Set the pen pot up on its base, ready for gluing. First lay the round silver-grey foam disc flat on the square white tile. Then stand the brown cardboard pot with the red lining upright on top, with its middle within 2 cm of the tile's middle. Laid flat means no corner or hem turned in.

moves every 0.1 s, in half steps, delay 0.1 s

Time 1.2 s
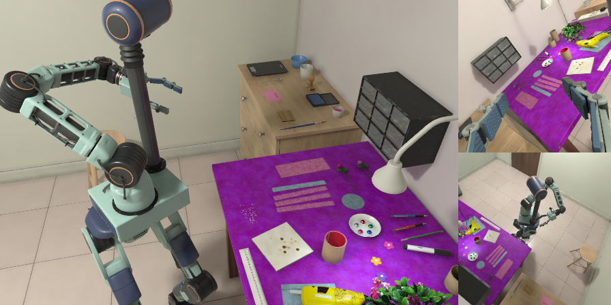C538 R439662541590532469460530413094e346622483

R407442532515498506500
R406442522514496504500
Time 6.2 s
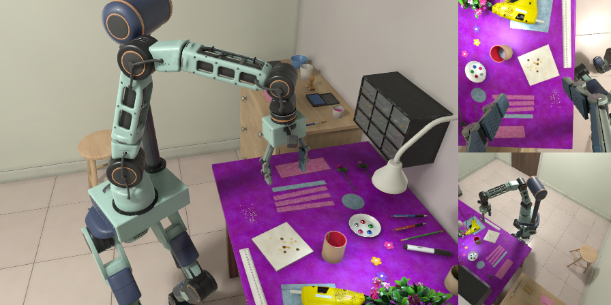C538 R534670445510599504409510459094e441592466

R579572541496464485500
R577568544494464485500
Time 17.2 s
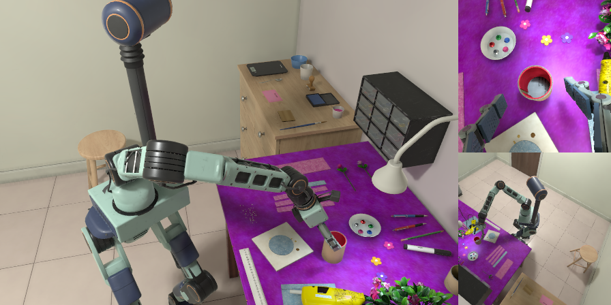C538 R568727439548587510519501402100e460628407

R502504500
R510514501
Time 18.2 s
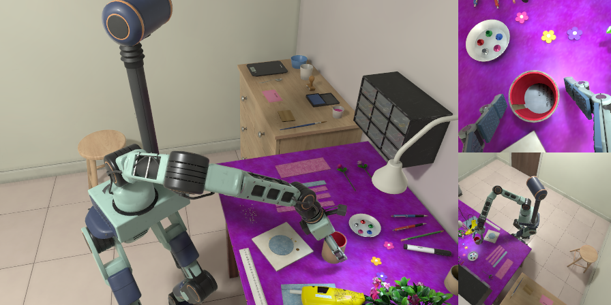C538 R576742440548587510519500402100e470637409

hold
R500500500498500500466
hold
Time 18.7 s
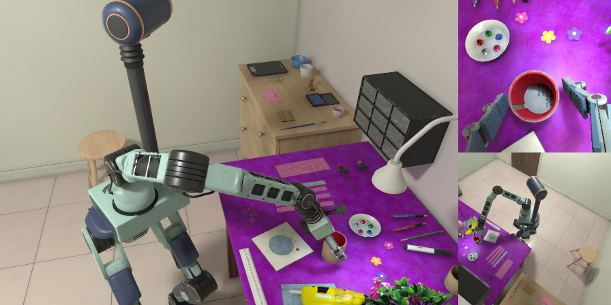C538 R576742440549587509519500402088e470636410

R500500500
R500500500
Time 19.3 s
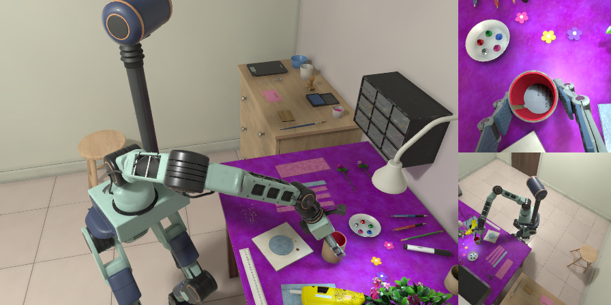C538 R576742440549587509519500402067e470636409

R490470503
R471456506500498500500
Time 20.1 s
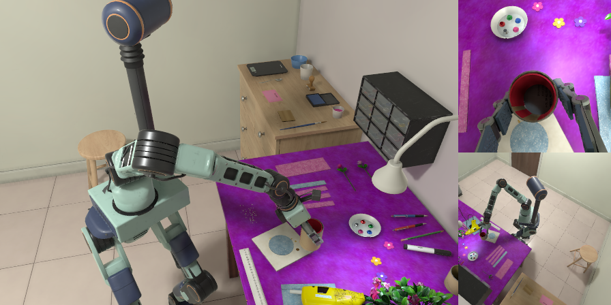C538 R554732445548587513528499404067e453621409

R419520520500488502500e464478501
R438522514500490502500
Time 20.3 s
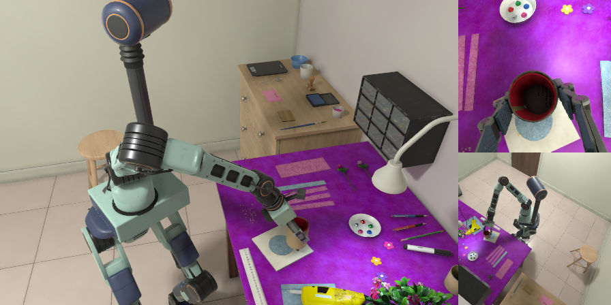C538 R544733447547587516532500405067e448617410

R460518511
R481512508
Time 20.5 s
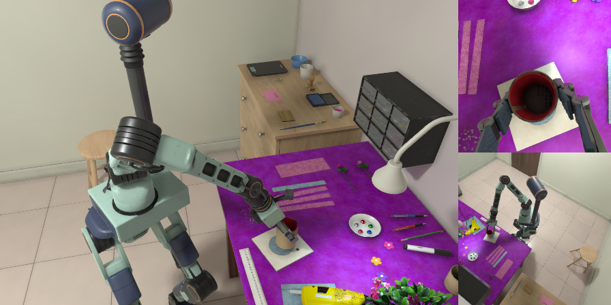C538 R537735449547587517536499407067e445615410

hold
hold
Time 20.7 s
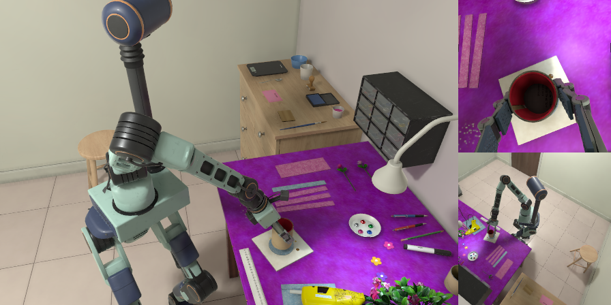C538 R534736450546587518536500407067e445614412

hold
R502510500
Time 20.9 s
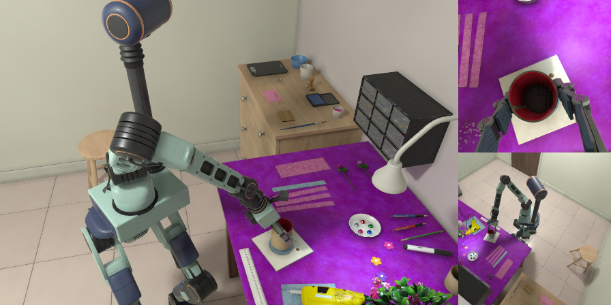C538 R534736450546587518536500407067e445614412

R502520500
R502520500
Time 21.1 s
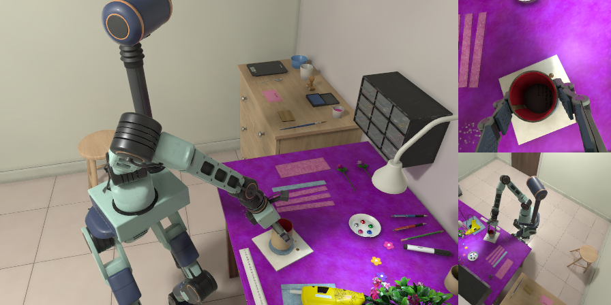C538 R534737450546587518536500407067e446614412

R500512500
R500506500
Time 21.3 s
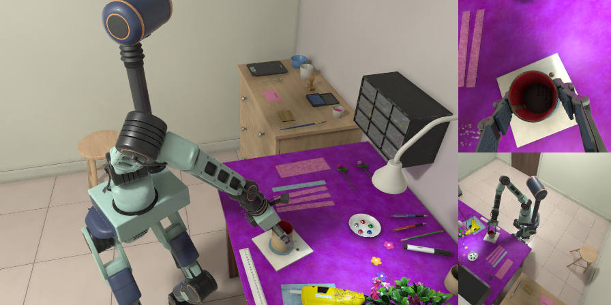C538 R535740450546587518536500407067e448614413

hold
R500502498
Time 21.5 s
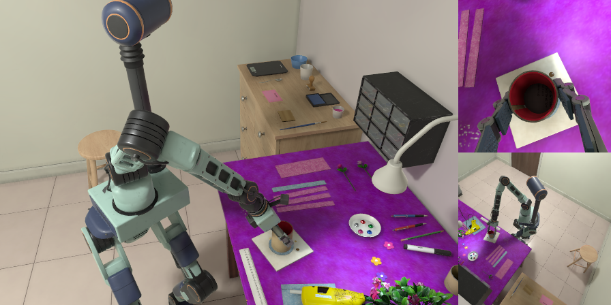C538 R535740450546587518536500407067e449614414

hold
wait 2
R500500500500500500531
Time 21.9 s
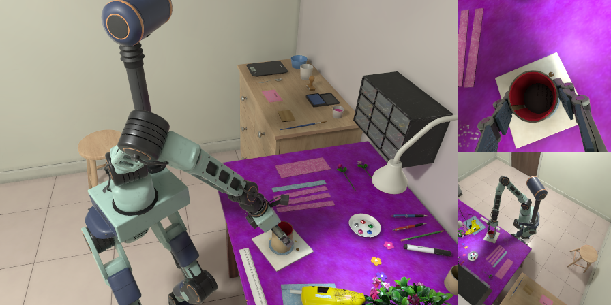C538 R535740449546587518536500407067e449614414

hold
hold
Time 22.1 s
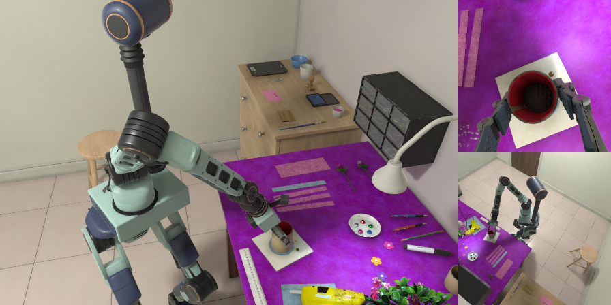C538 R535740449546587518536500407072e449614414

hold
hold
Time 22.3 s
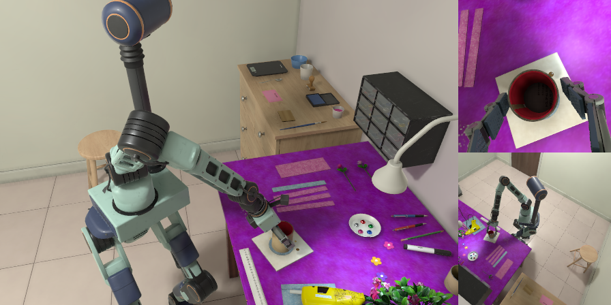C538 R535740449546587518536500407096e449614414

hold
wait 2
R496484497
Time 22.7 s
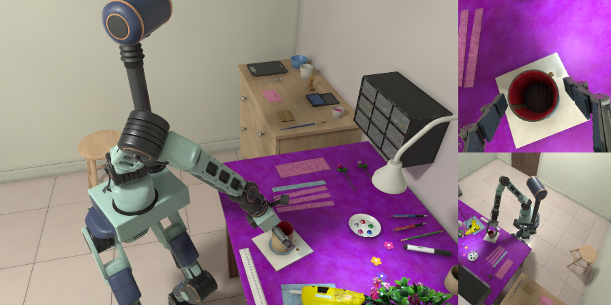C538 R535740449546587518536500407098e449614414

R490464497
R481440491500504498500
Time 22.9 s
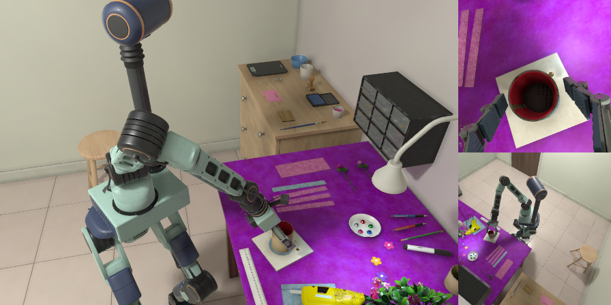C538 R535739449546587518536500407098e447614413

R475422489500510498500
R471414488500512498500
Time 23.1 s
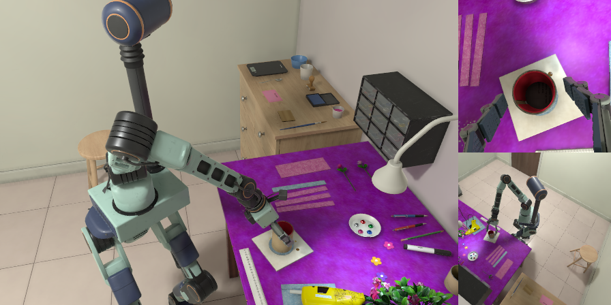C538 R533733449547587517535500406098e441612412

R473416490502512498500e413490489
R479436491502510500500e430504481
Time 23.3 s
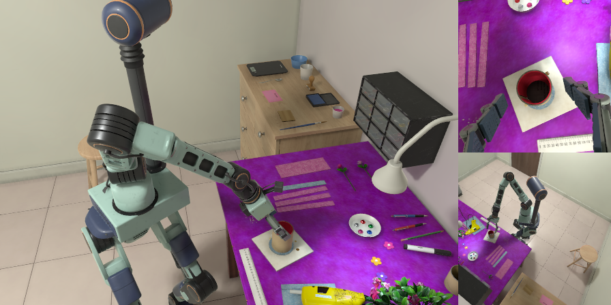C538 R530723447548586515531499405098e431608413

R487456492502506500500e455504490
R492476497e476500495
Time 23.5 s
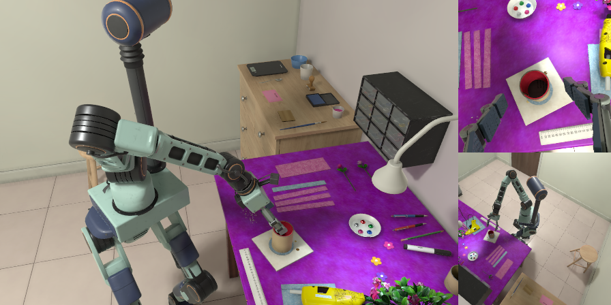C538 R527716446549586513527500404098e423608411

Re492500497
Re500502498
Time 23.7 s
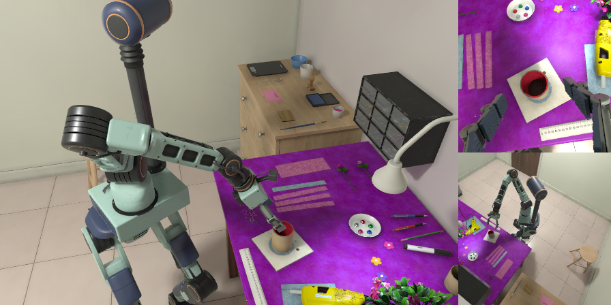C538 R526713446549586513526500403098e420608411

hold
hold
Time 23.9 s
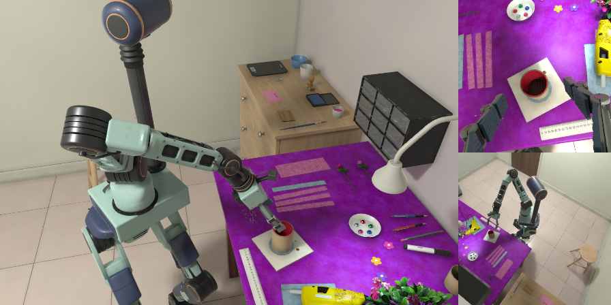C538 R526713446549586513526500403098e420608411

hold
hold
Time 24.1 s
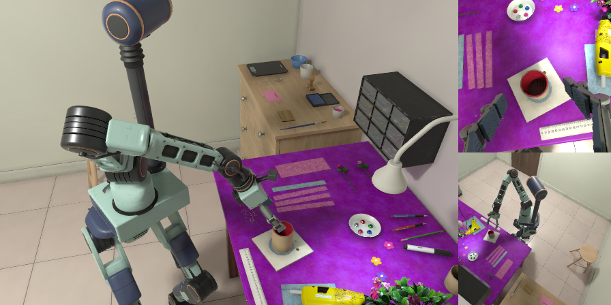C538 R526713446549586513526500403098e420608411

hold
hold
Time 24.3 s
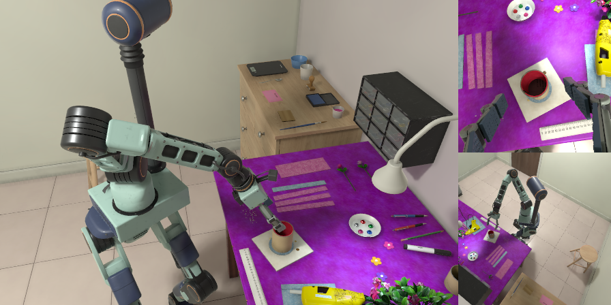C538 R526713446549586513526500403098e420608411

hold
hold
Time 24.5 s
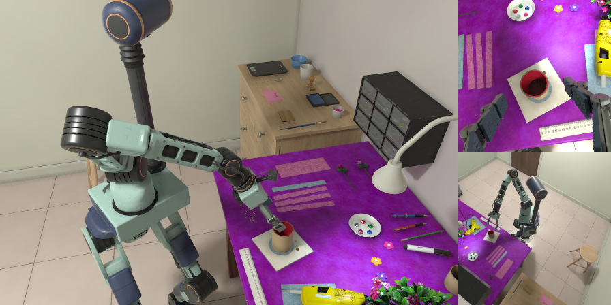C538 R526713446549586513526500403098e420608411

done
